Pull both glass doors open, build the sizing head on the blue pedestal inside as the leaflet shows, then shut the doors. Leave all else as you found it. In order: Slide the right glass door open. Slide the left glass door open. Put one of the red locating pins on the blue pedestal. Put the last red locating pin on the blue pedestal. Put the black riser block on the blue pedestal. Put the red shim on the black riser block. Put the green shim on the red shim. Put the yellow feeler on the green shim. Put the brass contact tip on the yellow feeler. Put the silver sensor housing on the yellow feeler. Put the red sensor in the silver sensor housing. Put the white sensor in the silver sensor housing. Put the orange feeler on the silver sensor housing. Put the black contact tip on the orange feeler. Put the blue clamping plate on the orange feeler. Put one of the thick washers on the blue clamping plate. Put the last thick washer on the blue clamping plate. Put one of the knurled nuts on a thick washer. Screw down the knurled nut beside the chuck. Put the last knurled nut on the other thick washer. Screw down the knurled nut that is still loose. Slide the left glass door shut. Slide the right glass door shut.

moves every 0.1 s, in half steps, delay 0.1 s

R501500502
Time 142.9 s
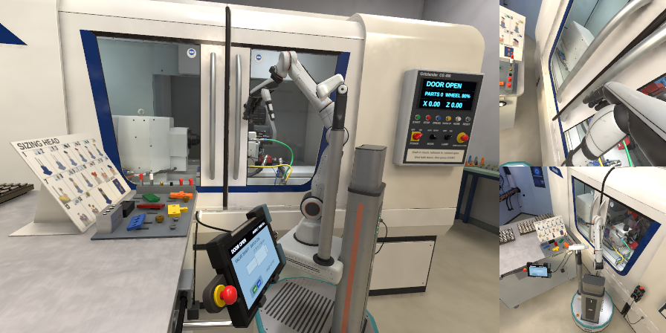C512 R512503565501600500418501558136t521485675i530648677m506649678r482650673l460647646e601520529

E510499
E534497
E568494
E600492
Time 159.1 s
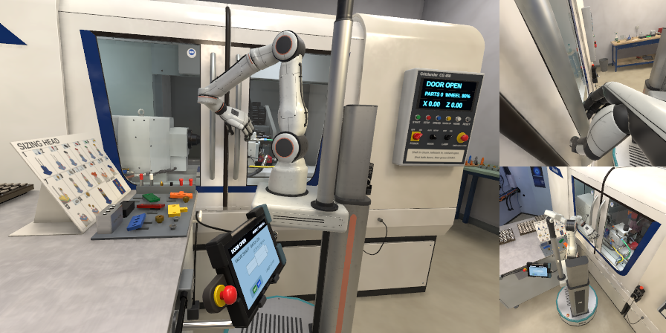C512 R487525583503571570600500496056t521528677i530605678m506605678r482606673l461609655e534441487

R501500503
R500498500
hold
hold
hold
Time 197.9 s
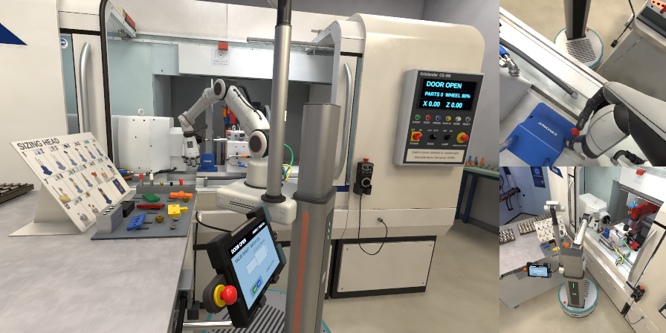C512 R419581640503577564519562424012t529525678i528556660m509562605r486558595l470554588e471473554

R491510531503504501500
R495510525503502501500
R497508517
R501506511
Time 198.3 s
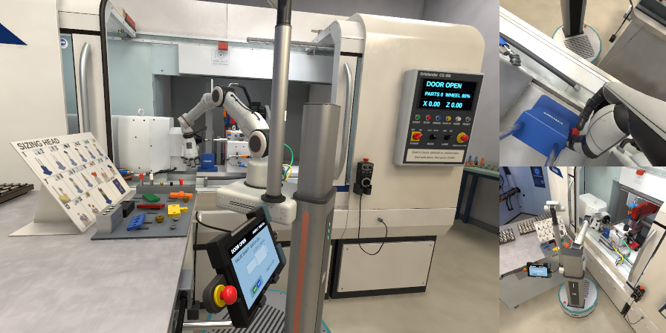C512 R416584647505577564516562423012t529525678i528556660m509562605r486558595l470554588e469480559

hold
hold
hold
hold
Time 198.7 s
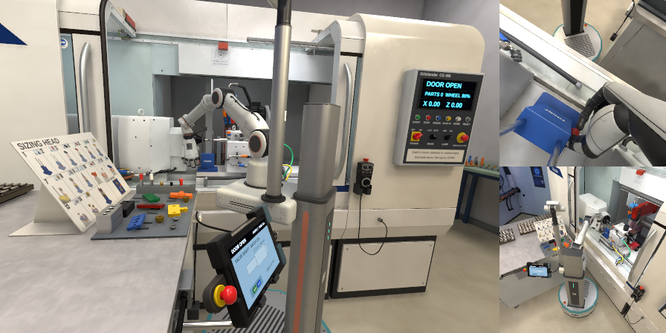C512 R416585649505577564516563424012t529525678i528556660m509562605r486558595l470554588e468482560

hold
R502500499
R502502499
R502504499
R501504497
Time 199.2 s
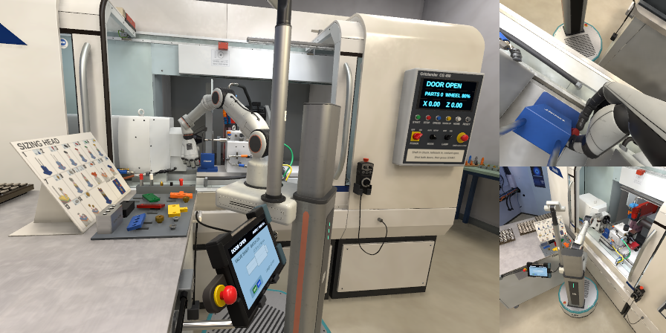C512 R416586649505577564516563424012t529525678i528556660m509562605r486558595l470554588e468482560

R501504497
R501504497
R502504499
R502504499
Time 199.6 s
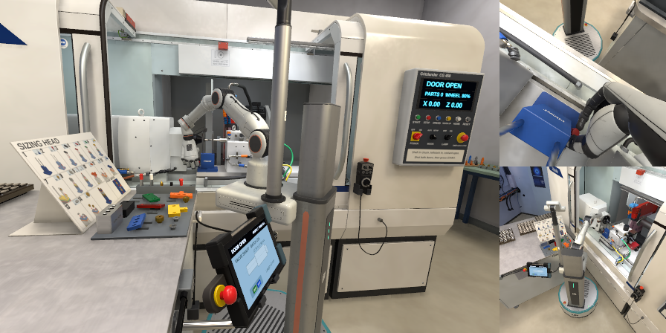C512 R416587649505577564516563424012t529525678i528556660m509562605r486558595l470554588e468482560

hold
hold
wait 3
R501498502
R501498506
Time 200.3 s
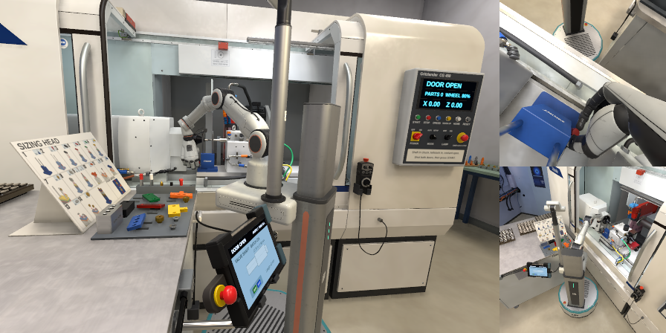C512 R416587649505577564516563424012t529525678i528556660m509562605r486558595l470554588e468483560

R501500506
R501500506
R502502504500500500500
R502504504t502509499
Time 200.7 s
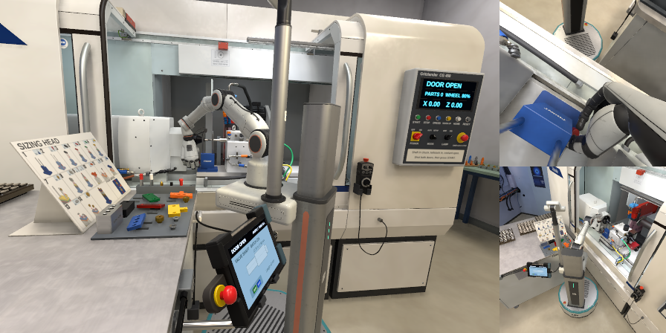C512 R416588650505577564515563424013t529524678i528556660m509562605r486558595l470554588e468484561

R501504502i500497498
R501504502
hold
R502498499
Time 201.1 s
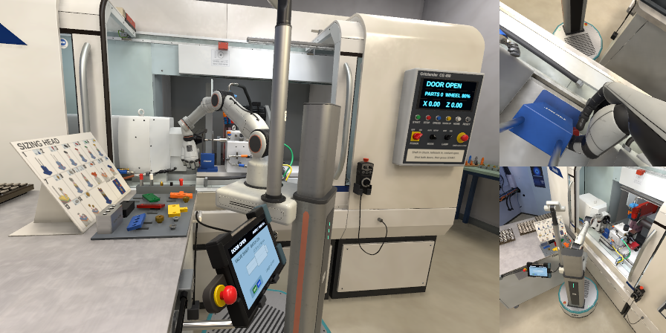C512 R416588650505577564515562423013t530524678i528555659m509562605r486558595l470554588e468485562

hold
hold
hold
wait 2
R503498501t501502500i500499500
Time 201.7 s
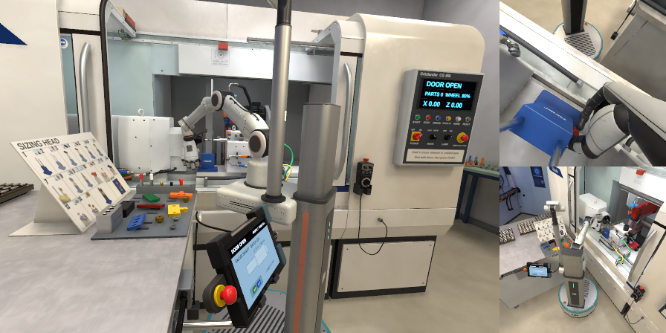C512 R416588651505577564515562423013t530524678i528556659m509562605r486558595l470554588e468484562

Rt505488500i500499500
Ri500499500
R502500499t505488499i500500499
Rt498489499i500501500
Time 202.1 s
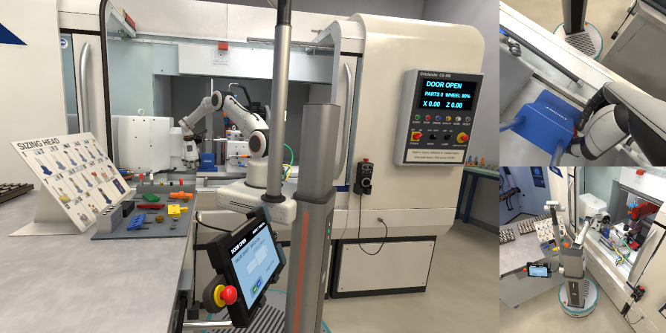C512 R416588651505577564516563424023t535514678i528555659m509562605r486558595l470554588e468484562

Rt495493499
Rt495497500
Rt497501500
Rt498503500
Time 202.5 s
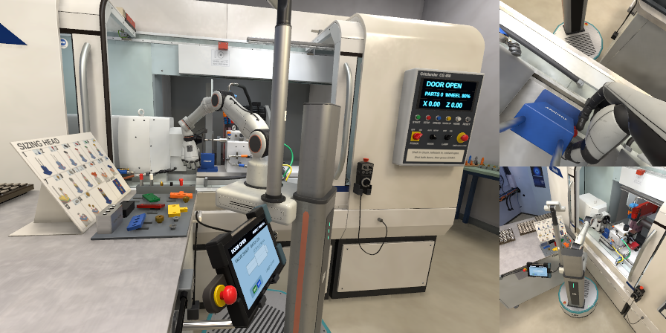C512 R416589651505577564516563424031t530507678i528556659m509562605r486558595l470554588e468485562

hold
hold
Rt500501500
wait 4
R501498497
hold
hold
hold
R501490497
R501484493
R500476478
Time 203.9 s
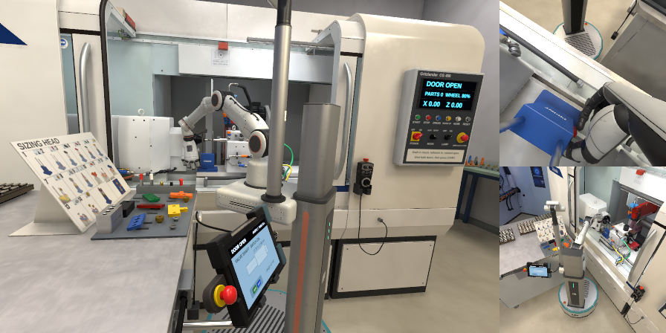C512 R416588651505577564516563424028t529509678i528556659m509562605r486558595l470554588e468484562

R501470462
R502466450
R504470440
R503474443
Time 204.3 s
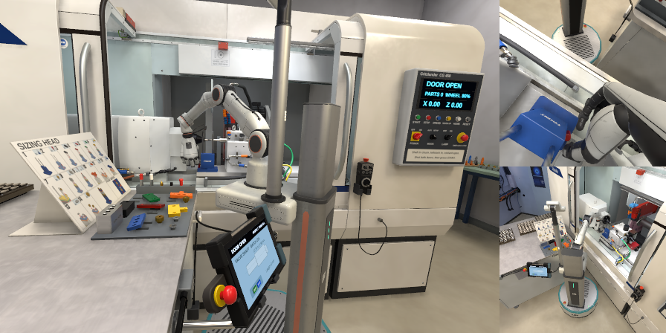C512 R416582644505577564516563424028t529509678i528556659m509562605r486558595l470554588e470477556

R504476449
R505482460
R504486467
R503490483
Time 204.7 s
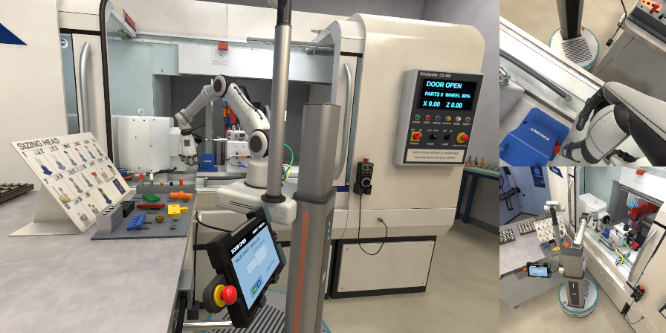C512 R417577633505576564516563424028t529509678i528556659m509562605r486558595l470554588e472468549

R502496495
hold
hold
hold
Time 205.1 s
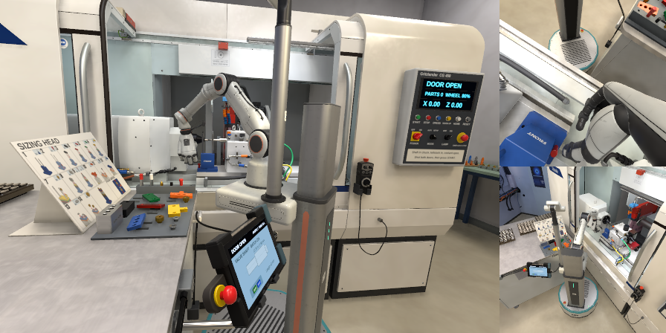C512 R417577631505577564516563424028t529509678i528556659m509562605r486558595l470554588e473467548

Rt492516499i497530515r500499499l500502496
Rt492511499i494554519
Rt494501499i495545513l501501498
Rt498488500i495536504l500500499
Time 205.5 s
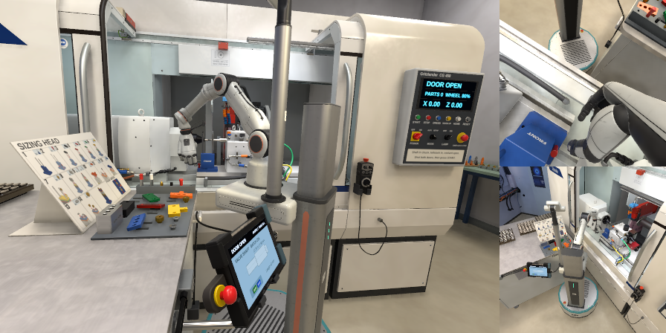C512 R417577631505577564516563424038t522521677i525597677m509562605r486557594l470556585e473467548

Rt500485500i498526501
Rt500485500i498524500
Rt501484500i500515500
Rt501488501i500516499l501500500
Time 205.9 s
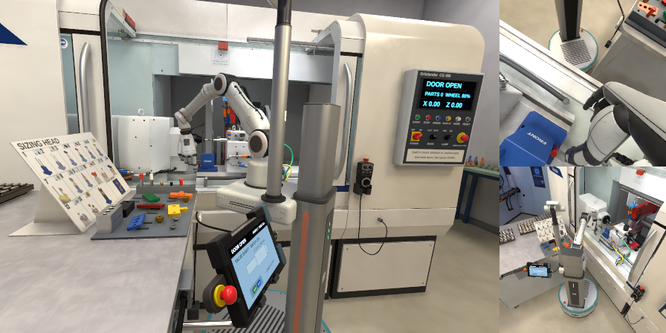C512 R417577631505577564516563424070t521504677i521629679m509562605r486557594l469555585e473467548

Rt501490500i500514498
Rt506499499i503503499
Rt505498499i503494502
Rt504498499i503494502
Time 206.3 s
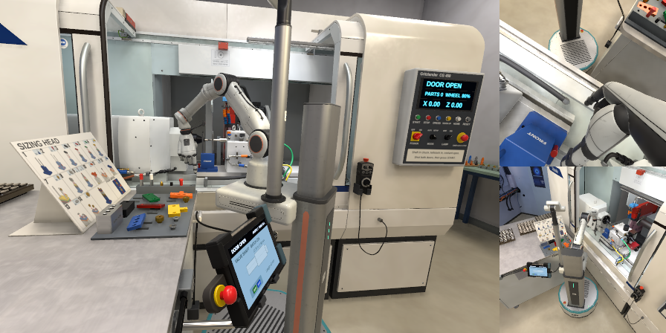C512 R417577631505577564516563424089t525492677i523644678m509562605r486557594l470555585e473467548

Rt502503500i503494502
Ri503494502
Rt501505501i503493502
Rt501506500i503493501
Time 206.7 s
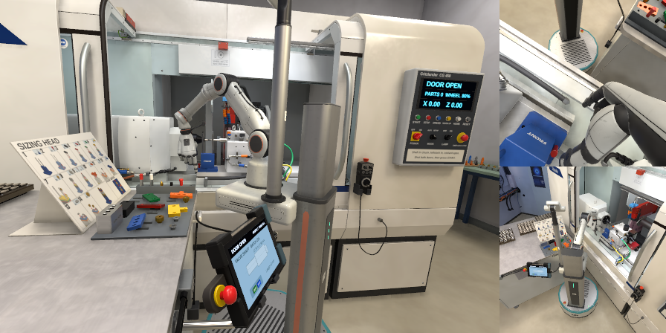C512 R417577631505577564516563424083t528494677i527636680m509562605r486557594l470555585e473467548

Ri503493501
Rt500505500i502493501
Rt500506500i502493501
Rt500506500i502493501
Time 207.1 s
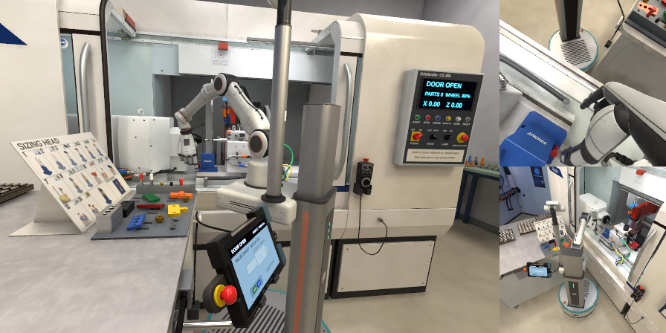C512 R417577631505577564516563424072t529501677i530626682m509562605r486557594l470555585e473467548

Rt501505500i502493501
Rt501504500i502493501
R501496493i501486500
R503492470498502501500i500486500
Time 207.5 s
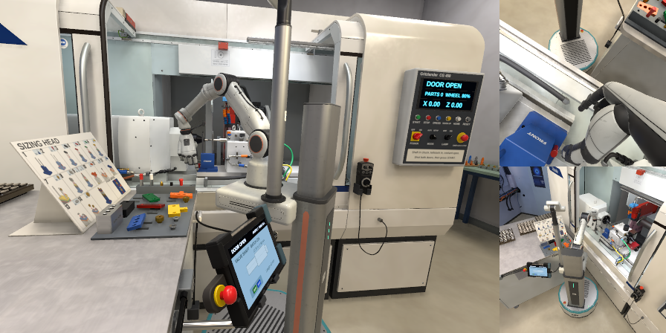C512 R417577631505577564516563424061t529507677i533617683m509562605r486557594l470555585e473467548

R505488442496504502500i499486499
R505482415496506502500i499486499
R506478394495506503500i499486498
R507474378493506504500i499486498
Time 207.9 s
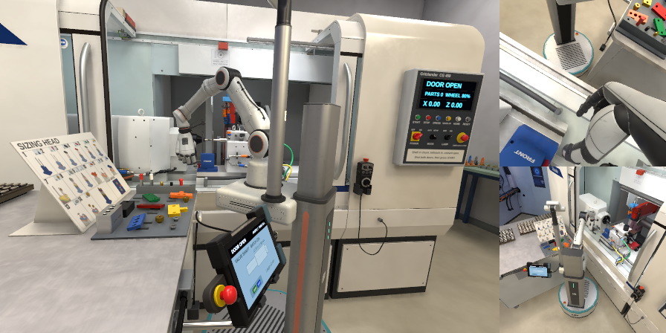C512 R417574616506578562512562422050t530508677i532597682m509562605r486557594l470555585e475462542

R508474369492508502500i499486497
R508474367492510502500i499486496
R507474365490510503500i499488496
R508472364490508503500i499491497
